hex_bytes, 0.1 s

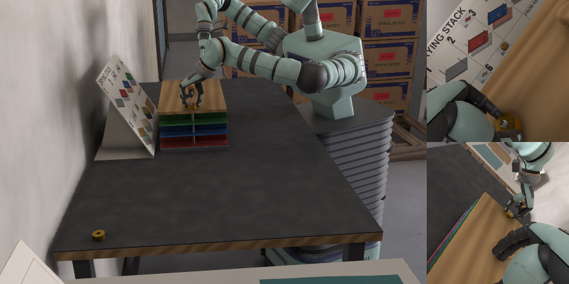R -37 398 1668, 0 100 -1, -15 -1 -99, 45, tips 13 11 105, 17 68 105, 3 68 105. L -84 466 1408, 2 100 0, 99 -2 -16, 12, tips 20 -23 104, 12 -57 105, 5 -38 53. Base. Camera 1444, -1 39 92, 100 3 0

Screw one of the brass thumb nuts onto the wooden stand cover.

7FE7F77FF80080080070F8008008008008008008008008008087FF7FD800800800FFF800800800800800800800800800800800800
